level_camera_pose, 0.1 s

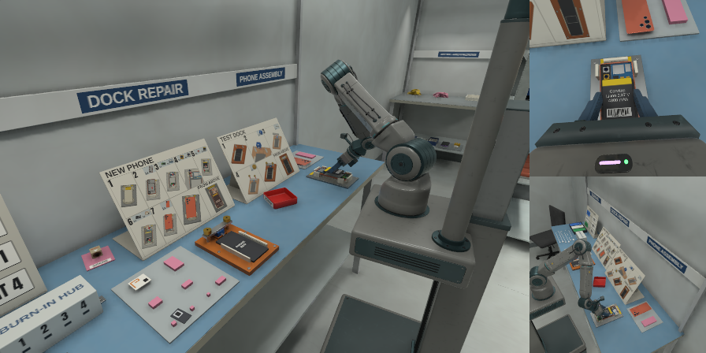R 330 558 1308, -51 77 39, 61 0 79, 57. Camera 614, -1 42 91, 100 1 0
R583640577449577539561500579057

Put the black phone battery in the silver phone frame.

R583641577450577539561500579047
